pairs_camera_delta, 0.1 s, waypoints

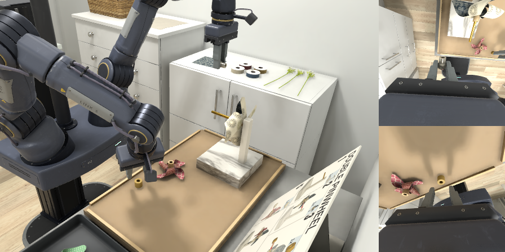R -142 125 820, -21 58 79, -90 20 -39, 36. L 93 -194 927, -3 86 51, -61 39 -69, 19. Base. Camera 600, 3 -86 -51

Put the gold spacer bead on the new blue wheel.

R: position x=+1 y=+26 z=+17 | L: position x=+0 y=+0 z=+0 rotation rx=+0.1 ry=-0.5 rz=+0.2 grip=-19 | base forward=+0 left=+0 turn_left=+0.0
